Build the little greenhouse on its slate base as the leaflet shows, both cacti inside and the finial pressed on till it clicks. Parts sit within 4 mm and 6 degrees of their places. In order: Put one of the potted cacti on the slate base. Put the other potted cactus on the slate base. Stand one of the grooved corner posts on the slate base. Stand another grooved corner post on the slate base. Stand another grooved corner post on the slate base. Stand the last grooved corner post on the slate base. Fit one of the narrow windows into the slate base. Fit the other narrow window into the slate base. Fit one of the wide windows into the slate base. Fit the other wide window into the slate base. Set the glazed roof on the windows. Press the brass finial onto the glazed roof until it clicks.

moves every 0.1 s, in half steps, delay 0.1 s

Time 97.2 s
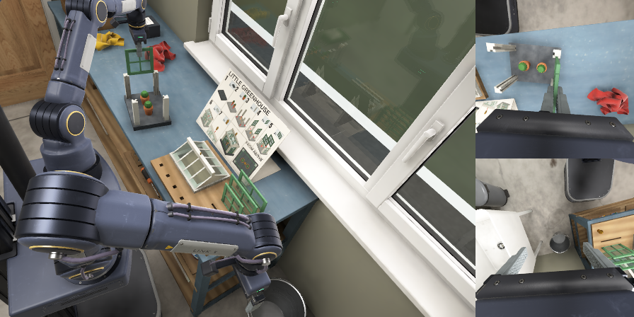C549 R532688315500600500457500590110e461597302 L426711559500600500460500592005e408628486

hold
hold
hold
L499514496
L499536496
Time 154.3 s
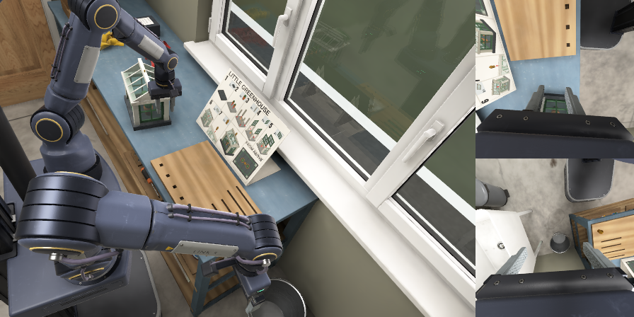C549 R532688315500600500457500590110e461598302 L467718479500600500409500459040e433602438

L549522407500500500500
L548524409
L548524406
L548522409
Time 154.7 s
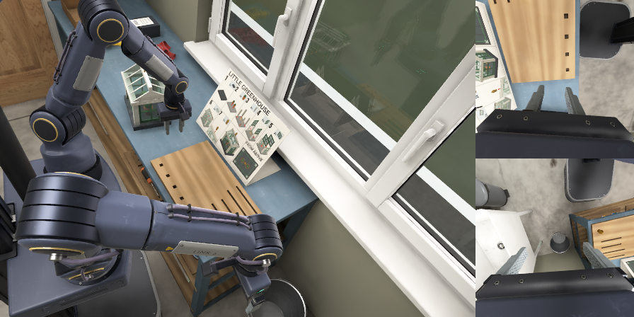C549 R532688315500600500457500590110e461598302 L478724458500600501409500459040e441603427

L548524406
L548524409
L548522409
L546522410
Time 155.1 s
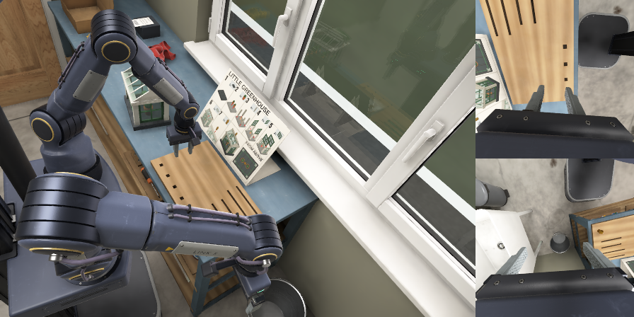C549 R532688315500600500457500590110e461598302 L490729437500600501409500459040e449608414

L548524409499498499500
L548524409
L548524409
L548524409
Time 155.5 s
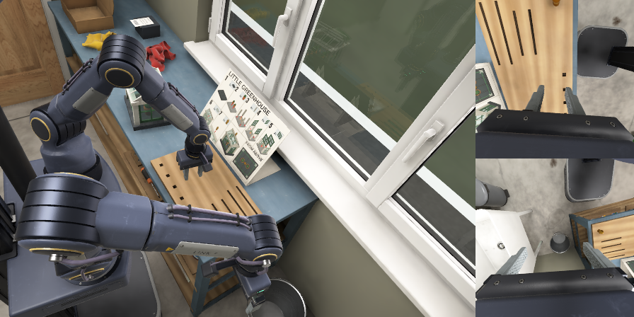C549 R532688315500600500457500590110e461598302 L500735417500600500409500458040e456615401

L548524409
L549522407
L549522407
L546524410
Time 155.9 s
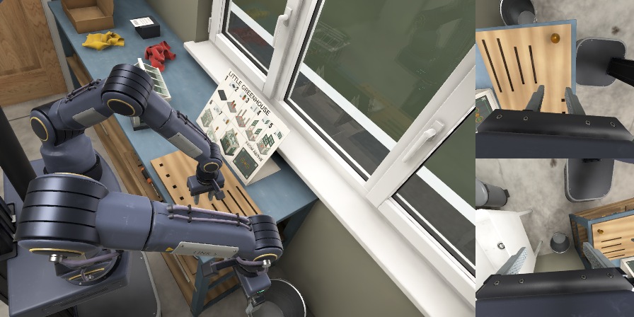C549 R532688315500600500457500590110e461598302 L512740396500600500409500458040e460625388

L545528411
L536532431
L519540462
L504534490
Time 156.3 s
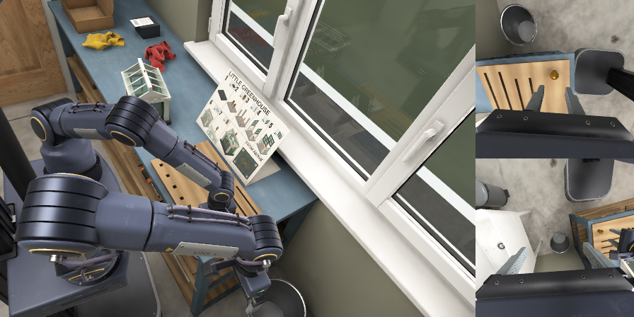C549 R532688315500600500457500590110e461598302 L521747379500600500409500458040e464636380

L499516499
hold
L499498501
hold
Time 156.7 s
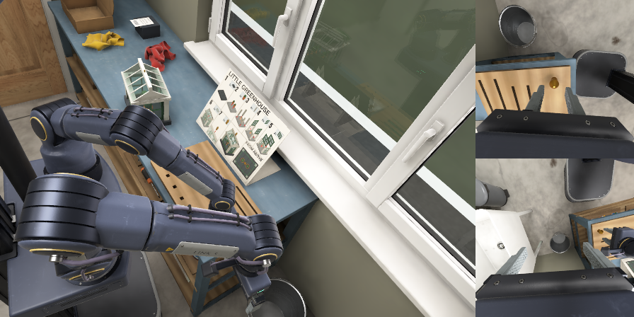C549 R532688315500600500457500590110e461598302 L521751379500600500409500458040e465637379

L499510501
L497530503
L499546504
L499550501
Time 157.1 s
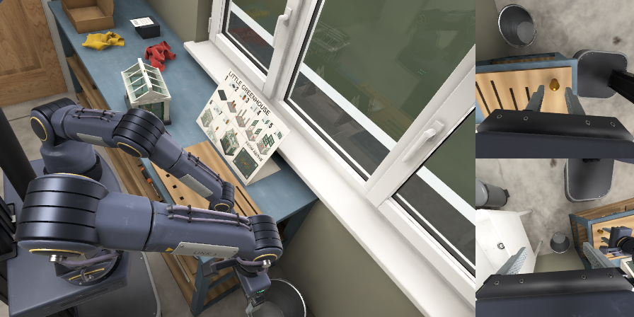C549 R532688315500600500457500590110e461598302 L521757379500600500409500458040e467641379

L497538500
L497516500
hold
hold
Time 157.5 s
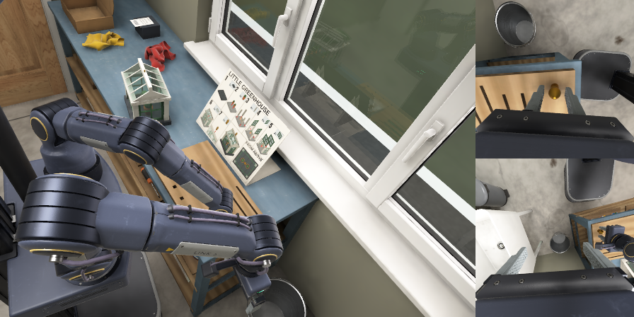C549 R532688315500600500457500590110e461598302 L521762379500600500409500458040e469645379

L499498501500498500473
hold
hold
hold
hold
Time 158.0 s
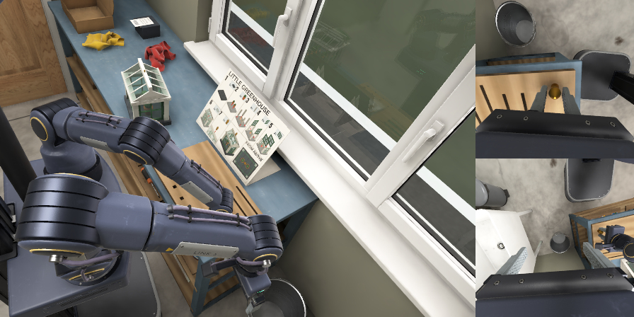C549 R532688315500600500457500590110e461598302 L521762379500600500409500458023e469645379

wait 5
L497498503
hold
L497498503
hold
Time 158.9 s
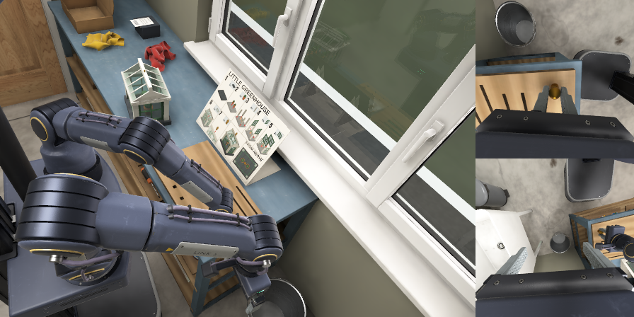C549 R532688315500600500457500590110e461598302 L521762379500600500409500458022e469645379

hold
L496476504
L494450508
L483428528
L471422548
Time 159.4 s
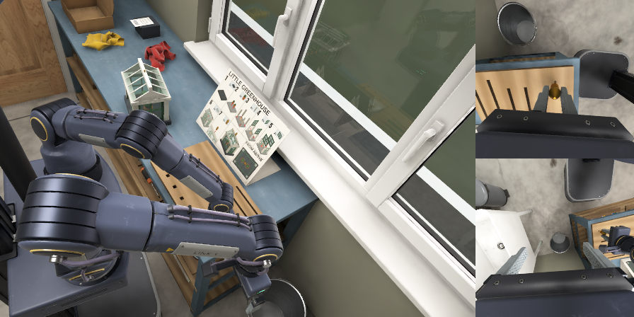C549 R532688315500600500457500590110e461598302 L520753382500600500409500458022e466637381

L461436569
L454456584
L447464594
L447468594
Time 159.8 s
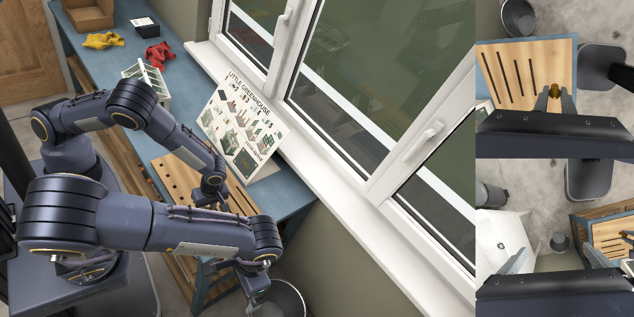C549 R532688315500600500457500590110e461598302 L510742399500600500409500458022e460623392

L447470594
L447470594
L447468594
L448470593
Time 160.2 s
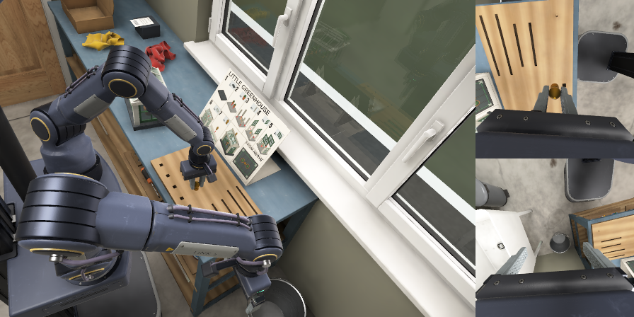C549 R532688315500600500457500590110e461598302 L499735420500600500409500458022e455613405

L447470594
L447470594
L447470594
L448470593
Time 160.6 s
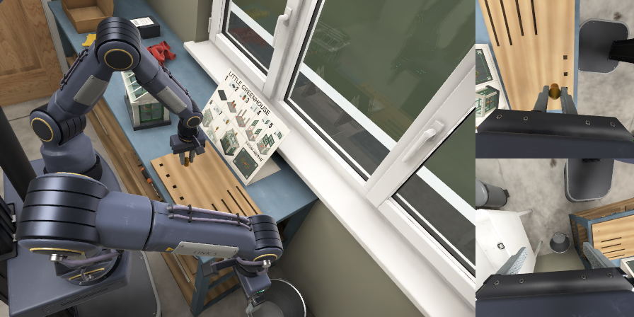C549 R532688315500600500457500590110e461598302 L488729440500600500409500458022e448607419

L447470594
L447470594
L447470594
L448470593
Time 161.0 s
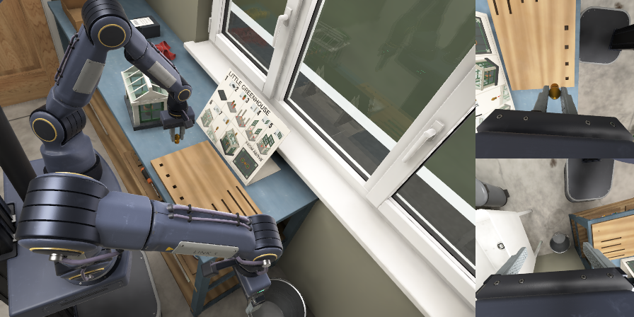C549 R532688315500600500457500590110e461598302 L477723461500600500409500458022e438602431

L448470593
L448470593
L449470594
L448470593
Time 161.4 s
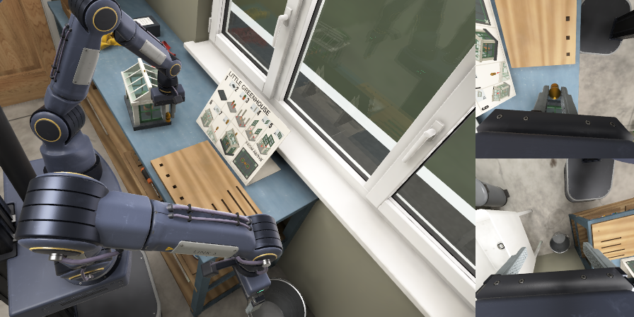C549 R532688315500600500457500590110e461598302 L466716482500600500409500458022e430601441

L449470591
L447470594
L448470590
L448470593
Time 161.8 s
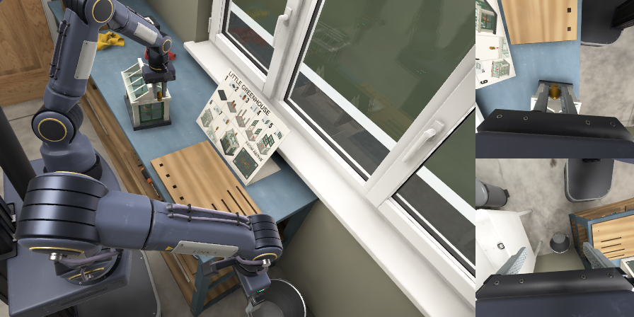C549 R532688315500600500457500590110e461598302 L455710502500600500409500458022e425602449

L448470593
L447470594
L449470591
L448472593
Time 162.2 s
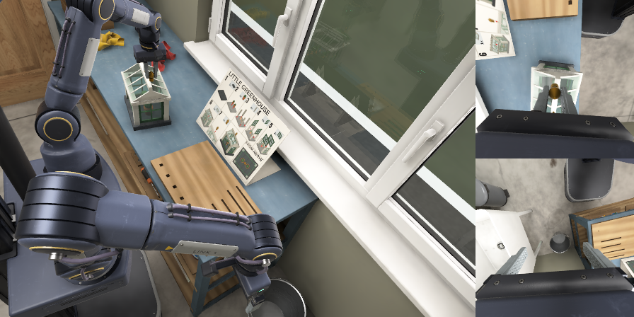C549 R532688315500600500457500590110e461598302 L443703523500600500409500458022e424606458

L454484581
L458498572
L474520542e514528531
L491532511
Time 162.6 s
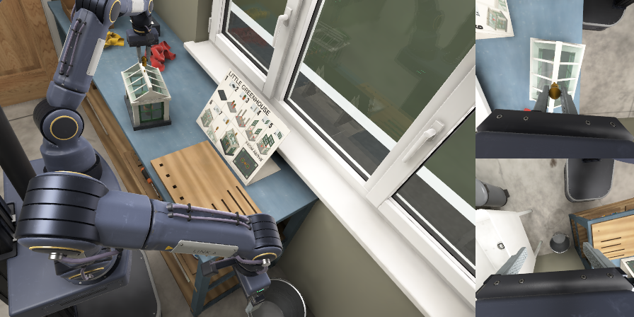C549 R532688315500600500457500590110e461598302 L435703538500600499409500458022e425613467

L499522499
L500506497
hold
L499498499
L499500499
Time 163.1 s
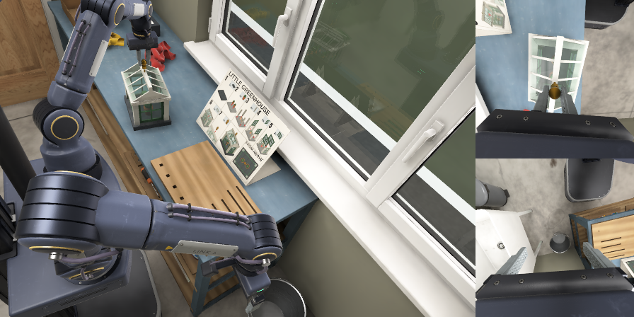C549 R532688315500600500457500590110e461597302 L435706538500600500409500458022e426614468

L500504497
L499506496
L499506499
L499506499
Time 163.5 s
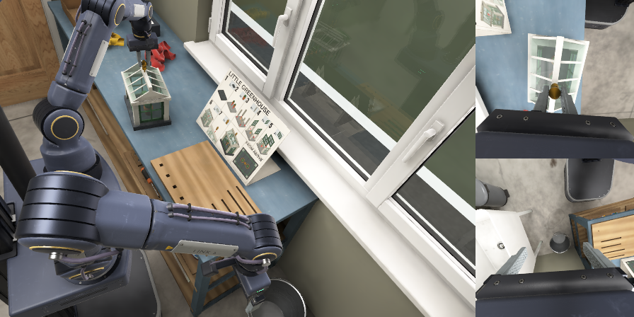C549 R532688315500600500457500590110e461597302 L435708538500600500409500458022e427615468

L499506499
L499506499
L499506499
L499504499
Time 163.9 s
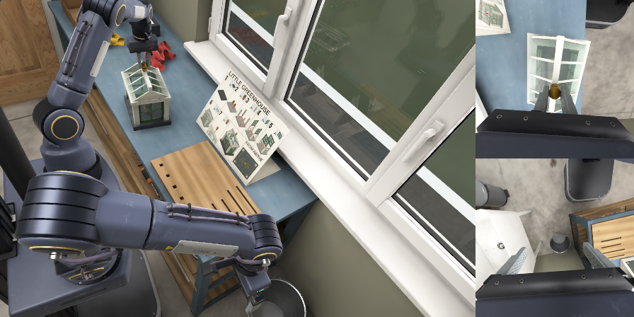C549 R532688315500600500457500590110e461597302 L435710538500600500409500458022e427615469

L499502499
hold
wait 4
L499498496
hold
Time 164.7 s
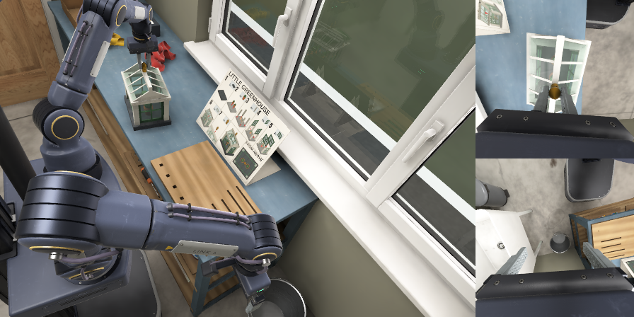C549 R532688315500600500457500590110e461597302 L435710538500600500409500458022e427615469

hold
hold
L499502499
L499506499
L499508499
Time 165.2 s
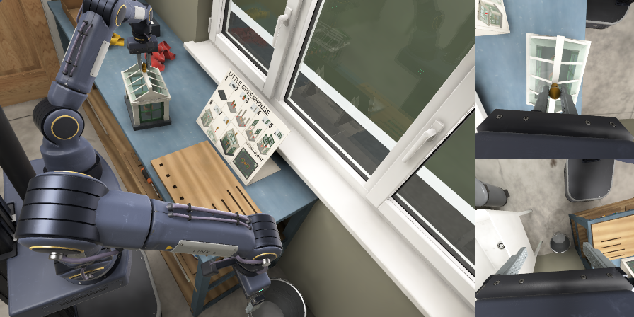C549 R532688315500600500457500590110e461597302 L435711538500600500409500458022e427616469

L499510499
L500514497
L500516497
hold
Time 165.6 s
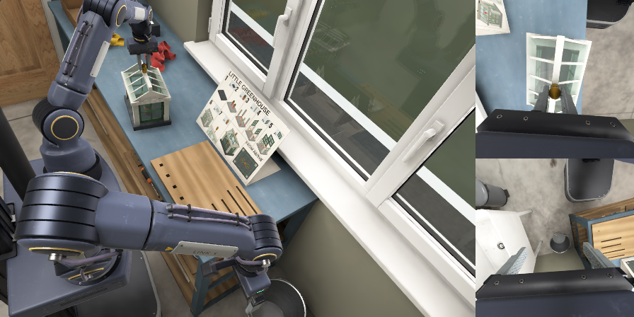C549 R532688315500600500457500590110e461597302 L435711538500600501410500457022e428616469

hold
L497508497
L497502497500502500518
L497500497
hold
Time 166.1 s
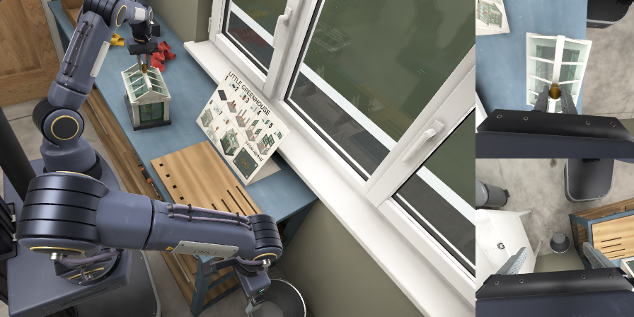C549 R532688315500600500457500590110e461598302 L436711538500600501409500458022e427615469

hold
hold
hold
L499496499
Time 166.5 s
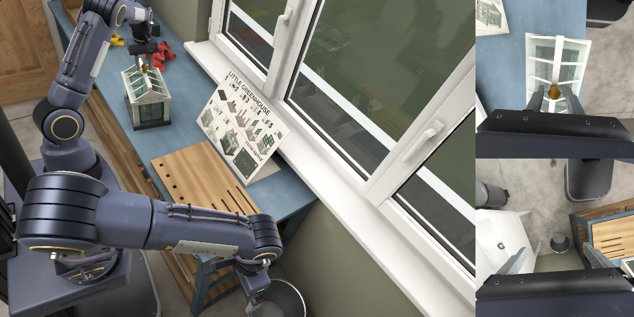C549 R532688315500600500457500590110e461597302 L435711538500600501409500458040e427615469

L499482499
L499464499
L496442496
L489428491500498500530
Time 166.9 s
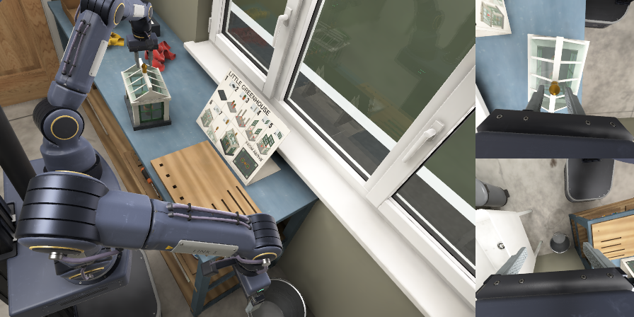C549 R532688315500600500457500590110e461597302 L435704537500600501409500458040e425613466

L472428480
L457442470
L459460473
L472476480
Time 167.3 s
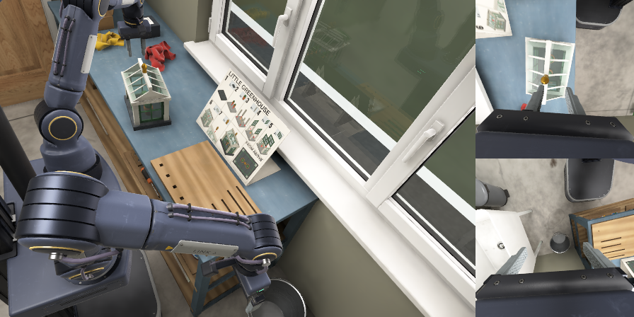C549 R531688315500600500457500590110e461597302 L428691533500600501409501458056e417605459

L485488490
hold
hold
hold
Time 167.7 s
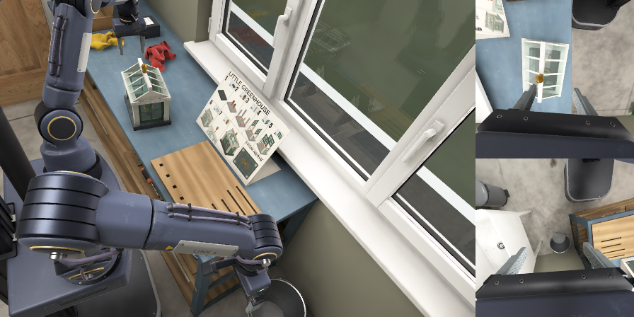C549 R532688315500600500457500590110e461597302 L426690531500600501409500458070e416604458

L497498497
hold
hold
hold
hold
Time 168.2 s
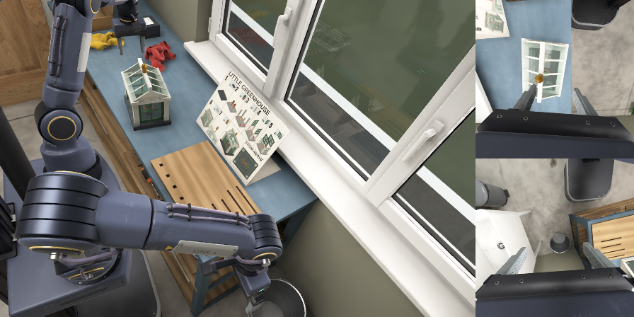C549 R532688315500600500457500590110e461597302 L426690531500600501409500458070e416604458

hold
hold
hold
hold
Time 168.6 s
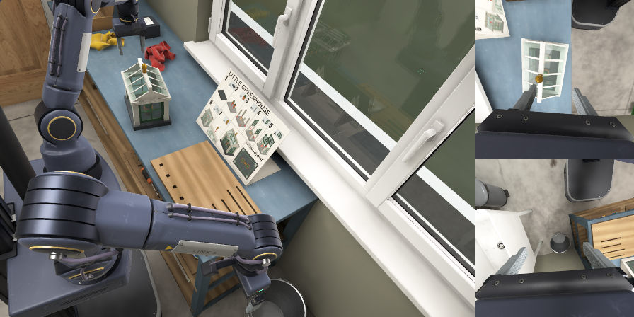C549 R532688315500600500457500590110e461597302 L426690531500600501409500458070e416604458

hold
hold
hold
hold
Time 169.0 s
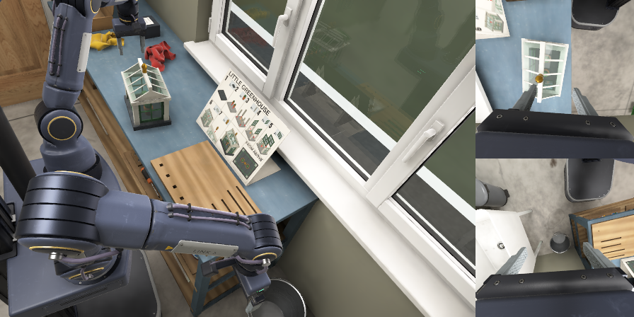C549 R532688315500600500457500590110e461597302 L426690531500600501409500458070e416604458

done
